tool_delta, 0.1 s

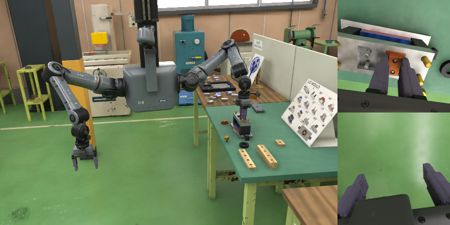R -473 792 1300, 0 100 0, -99 0 -14, 94. L 411 650 1555, 0 100 0, 6 0 -100, 19. Base. Camera 1574, -2 36 93, 100 4 0

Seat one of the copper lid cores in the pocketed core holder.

R500500500 L500500500500500500510 B500500500
